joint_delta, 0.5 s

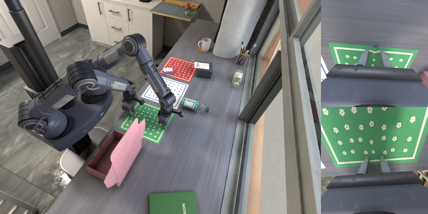R joints -44 66 14 91 -36 46 78, 315 176 13, 0 0 -100, 7 -100 0, 31. L joints -6 52 -8 84 -19 46 18, 546 190 13, 0 0 -100, 7 -100 0, 33. Torso joints 477. Base. Camera 781 -393 891, -28 60 -75, 89 46 4

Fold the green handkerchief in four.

R500502499501499498500490 L500502500502500496501478
